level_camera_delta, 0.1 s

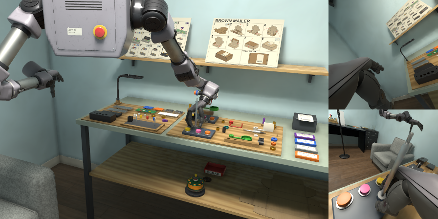R 185 545 1447, 6 94 -33, -98 0 -18, 30, tips 15 24 124, 22 69 126, 5 69 125, -11 40 66, -27 38 59. L -552 347 1437, 3 86 50, -5 50 -86, 96, tips 15 12 123, 26 -105 124, 5 -106 125, -16 -106 122, -40 -102 103. Base. Camera 1377, 1 30 95, 100 -2 0

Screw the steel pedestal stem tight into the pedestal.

R499500500500500500497t500502500i500496499m500498500r500500500l500500500 L500500500t500500500m500500500l500500500 B500500500
